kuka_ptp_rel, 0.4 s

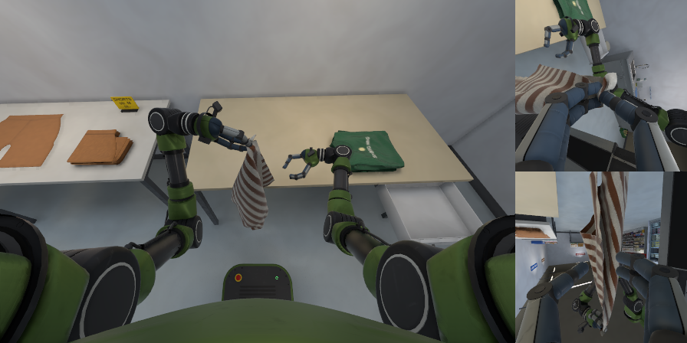R joints 16 23 66 79 -93 165, 545 -141 1026, -45 85 -29, -88 -48 -5, 38, tips 0 -27 144, 12 29 145, -12 29 145. L joints 5 20 119 114 -97 124, 456 30 1310, -7 -88 -47, -40 -41 82, 0, tips 0 5 142, 12 -7 145, -12 -5 143. Torso joints 722. Base. Head 0 57. Camera 104 0 1714, 54 0 -84, 0 -100 0

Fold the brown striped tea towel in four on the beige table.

R: PTP_REL {A1 -3.96, A2 -4.93, A3 5.63, A4 0.03, A5 3.76, A6 1.42}
R: GRIP(40.5)
R: SET_thumb({thumb_x 0.0, thumb_y -1.2, thumb_z 1.2})
R: SET_index({index_x 0.0, index_y 2.1, index_z 1.5})
R: SET_middle({middle_x 0.0, middle_y 0.9, middle_z 1.5})
